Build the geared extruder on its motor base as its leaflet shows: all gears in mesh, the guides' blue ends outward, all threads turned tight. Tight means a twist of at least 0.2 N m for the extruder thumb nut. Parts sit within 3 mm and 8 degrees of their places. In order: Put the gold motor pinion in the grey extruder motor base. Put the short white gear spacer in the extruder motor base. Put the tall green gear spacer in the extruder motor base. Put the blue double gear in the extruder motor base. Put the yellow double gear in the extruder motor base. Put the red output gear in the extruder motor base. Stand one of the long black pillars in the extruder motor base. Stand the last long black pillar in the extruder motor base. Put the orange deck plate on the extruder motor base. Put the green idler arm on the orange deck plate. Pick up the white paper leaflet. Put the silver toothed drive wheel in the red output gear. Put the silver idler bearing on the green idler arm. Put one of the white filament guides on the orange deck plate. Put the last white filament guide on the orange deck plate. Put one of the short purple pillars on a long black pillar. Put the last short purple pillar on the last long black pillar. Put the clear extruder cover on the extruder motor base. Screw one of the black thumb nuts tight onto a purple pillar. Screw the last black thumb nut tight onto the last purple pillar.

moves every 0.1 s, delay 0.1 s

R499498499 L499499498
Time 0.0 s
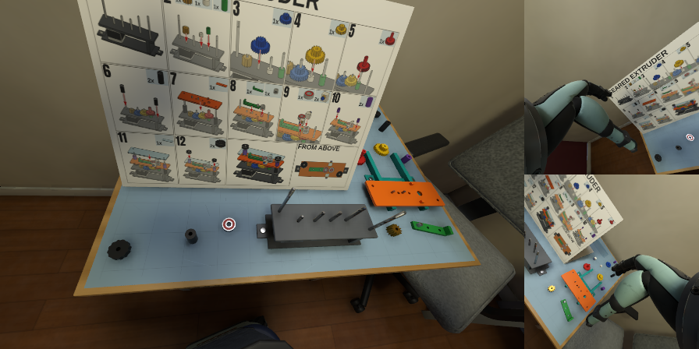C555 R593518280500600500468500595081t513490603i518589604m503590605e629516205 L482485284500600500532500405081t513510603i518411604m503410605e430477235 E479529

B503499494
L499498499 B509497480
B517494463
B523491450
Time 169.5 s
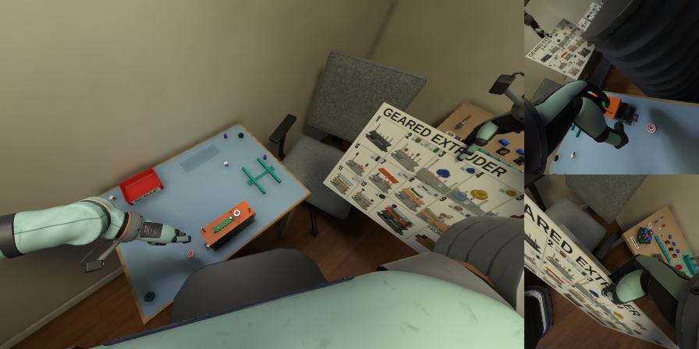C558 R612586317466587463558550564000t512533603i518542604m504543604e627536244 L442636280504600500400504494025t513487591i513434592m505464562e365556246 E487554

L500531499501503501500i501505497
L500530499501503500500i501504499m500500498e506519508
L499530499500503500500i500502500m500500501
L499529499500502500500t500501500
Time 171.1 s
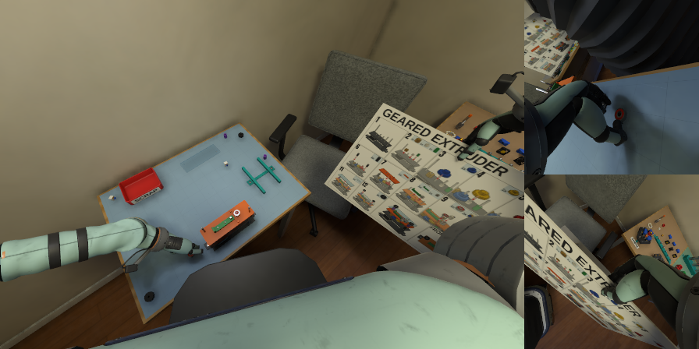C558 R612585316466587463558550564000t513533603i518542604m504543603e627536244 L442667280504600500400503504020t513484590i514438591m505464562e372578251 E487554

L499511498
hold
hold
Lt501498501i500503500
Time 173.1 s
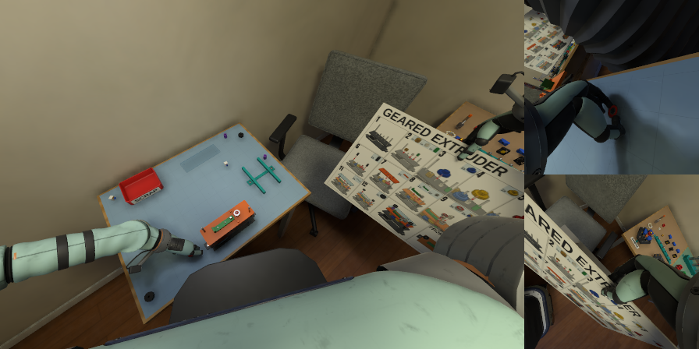C558 R612585316466587463558550564000t513533603i518542604m504543604e627536244 L442671280503600500400503504009t514477590i515447591m505463557e374581250 E487554

L499474498t500499499i501504499
L500465498t500500499m500499499
L500460499499500500500m500500501
L501459500
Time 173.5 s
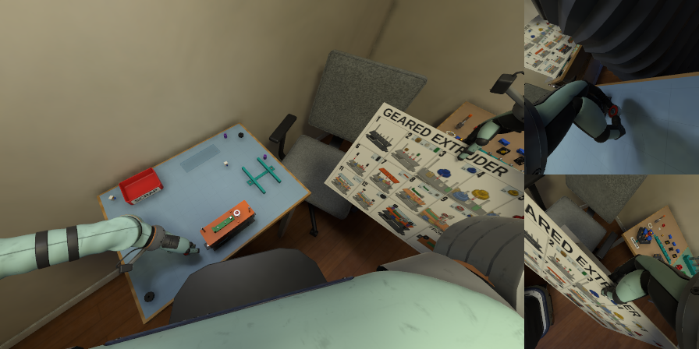C558 R612585316466587463558550564000t513533603i518542604m504543604e627536244 L442659280503600501400503504010t514477590i515447592m505463555e371574250 E487554

L503459501500502500500t500498499
L510460505500507499500
L518463511500512499500t500497499i500504498m500500499
L527471517500519500500i500505498
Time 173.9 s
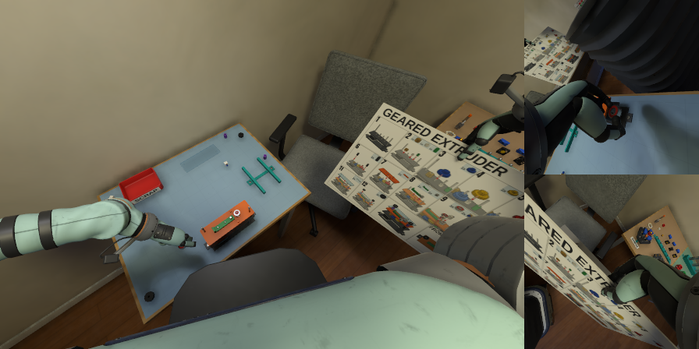C558 R612585317466587463559550564000t513533603i518542604m504543604e628536244 L446640283503600500401503514009t514477590i515447592m505463556e369562254 E487554

L536482522499524500500t500498499i500504498m500499498e527503552
L539494525499526500500t500499499m500499499e537509556
L540503526500527500500
L539512524501526499500t500498499i501505498
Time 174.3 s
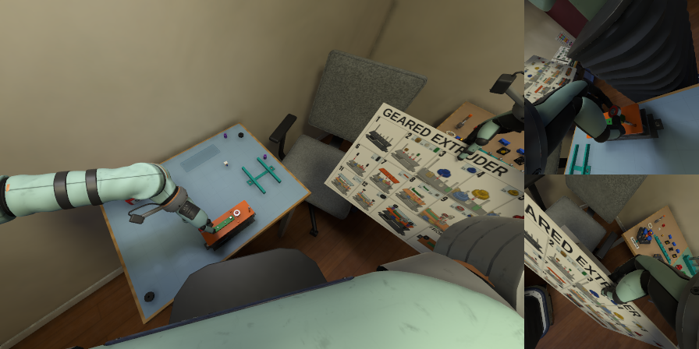C558 R612585316466587463559550564000t513533603i518542604m504543603e627536244 L461636292503600498412503547010t514477590i515447592m505463555e379564271 E487554

L535517521501523499500
L526516516501518500500
L517513510501512500500
L507507504501506500500m500500499
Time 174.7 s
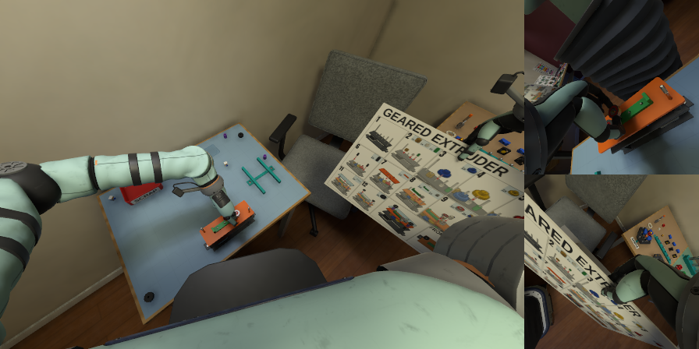C558 R612585316466587463558550564000t513533603i518542604m504543603e627536243 L476644301503600497433504574010t514477591i515447592m505462555e403573288 E487554

L501501500
hold
Lt499499499i500503499m500500501
Lm500501502
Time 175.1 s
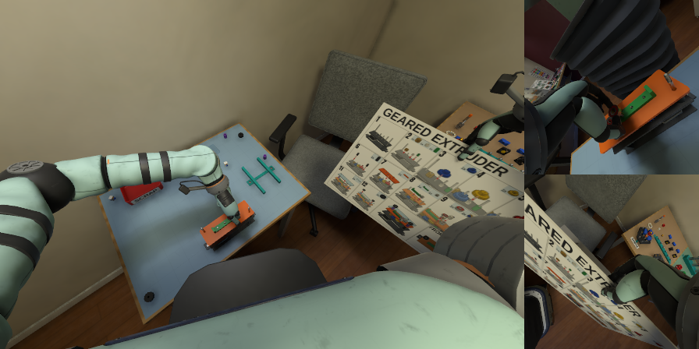C558 R612585316466587463558550564000t513533603i518542604m504543604e627536243 L476645302503600497434504575010t514477591i515447592m505462554e404574289 E487554

L499499499
L499500499m500500502
L498501499
L498502499501500500500
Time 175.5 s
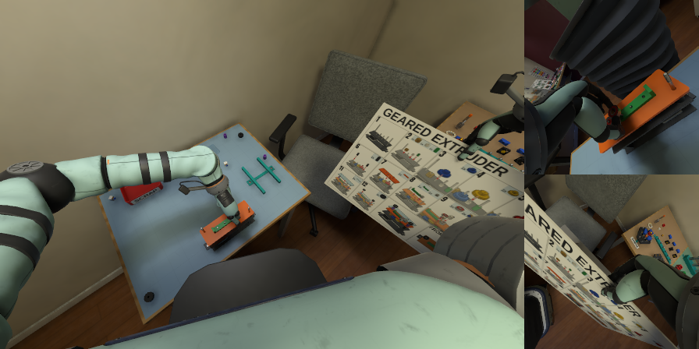C558 R612585316466587463558550564000t513533603i518542604m504543604e627536243 L476645302502600498434503575010t514477591i515447592m505463556e404574289 E487554

L499503499
L499504499
L499504499
L499504499
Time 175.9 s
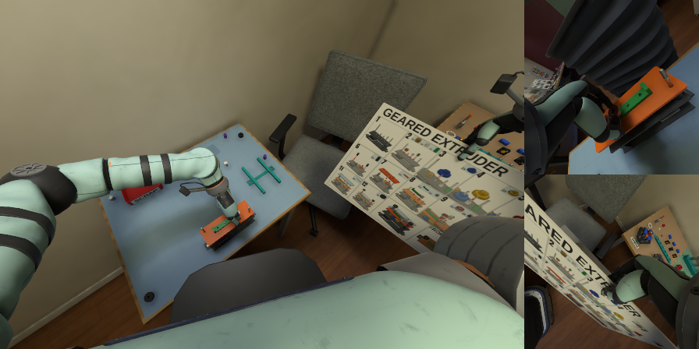C558 R612585316466587463558550564000t513533603i518542604m504543604e627536243 L476647302502600498434503575010t514477591i515447592m505463557e404575288 E487554

L499503499
hold
hold
L500500499
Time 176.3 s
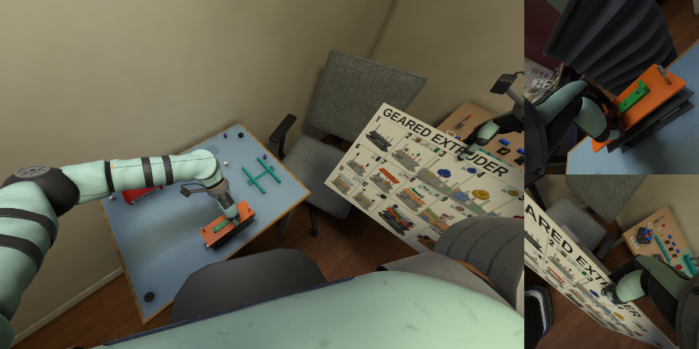C558 R612585316466587463558550564000t513533603i518542604m504543603e627536243 L476649302502600498434503575010t514477591i515447592m505463557e405576288 E487554

Lt500500499i500501500
Lt500501500i500499500
L499499499
Lt500502501i500498500
Ri497480488 Lt500503500i500497500
Lt499506500i499494499
